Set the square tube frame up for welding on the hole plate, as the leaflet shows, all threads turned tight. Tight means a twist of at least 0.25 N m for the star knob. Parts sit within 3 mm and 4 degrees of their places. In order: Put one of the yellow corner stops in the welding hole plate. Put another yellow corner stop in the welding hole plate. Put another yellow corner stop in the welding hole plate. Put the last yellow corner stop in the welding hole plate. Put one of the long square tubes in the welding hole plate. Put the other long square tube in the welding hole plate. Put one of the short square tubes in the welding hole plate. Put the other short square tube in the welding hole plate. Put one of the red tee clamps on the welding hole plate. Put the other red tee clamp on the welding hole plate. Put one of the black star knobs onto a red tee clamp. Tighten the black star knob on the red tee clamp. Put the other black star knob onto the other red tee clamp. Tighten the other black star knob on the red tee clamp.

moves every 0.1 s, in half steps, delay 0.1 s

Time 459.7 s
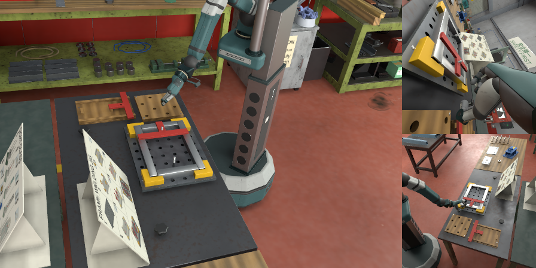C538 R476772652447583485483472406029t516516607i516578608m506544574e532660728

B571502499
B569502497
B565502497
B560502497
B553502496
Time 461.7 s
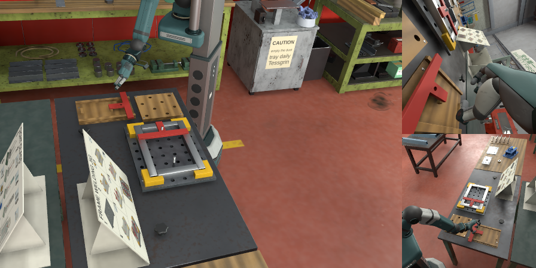C538 R425771671452583472507472404029t516516607i516578608m506544574e461660757

B555502547
B546502538
B535501530
B522500517
R500500500 B509500505
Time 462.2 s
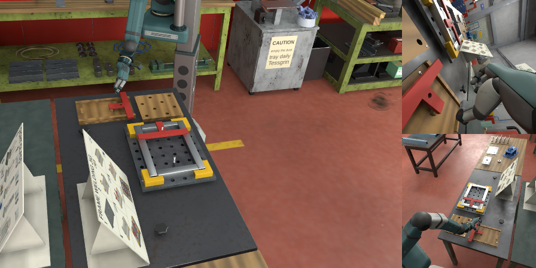C538 R424772665458583465522472407029t516516607i516578608m506544574e448660756

hold
R501498502
hold
hold
hold
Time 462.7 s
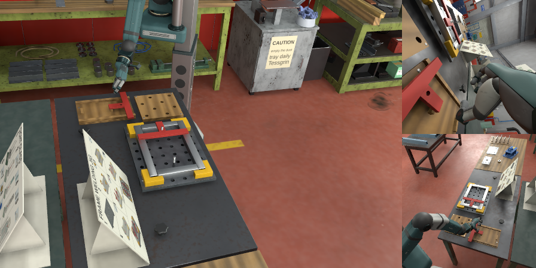C538 R423772665457583465522472407029t516516607i516578608m506544574e447660757

R500500500
hold
hold
R505514504509500499500
R509532506518498498500
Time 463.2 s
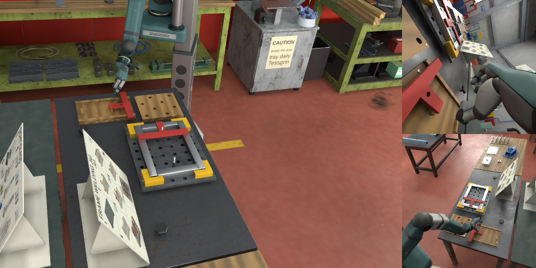C538 R424772665458584465522472407029t516516607i516578608m506544574e448660756

R514556510528496495500
R519570514536496492500
R518570512534496493500
R514560510525498495500
R508548504513498498500
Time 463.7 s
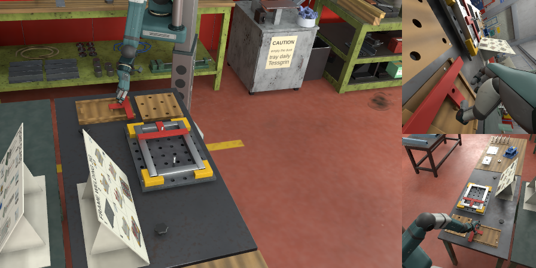C538 R428788668463592487525496403029t516516607i516578608m506544574e448668751

R504538502504500499500
R504528502
R507518503500500500500
R506508501
R503502501500500500500
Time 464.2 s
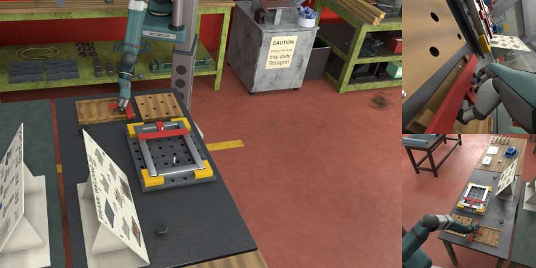C538 R429796669464593491525500403029t516516607i516578608m506544574e448673749

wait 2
Rt500505500i500495500
hold
Ri501495500
Rt501503500i501495500
Ri501495500
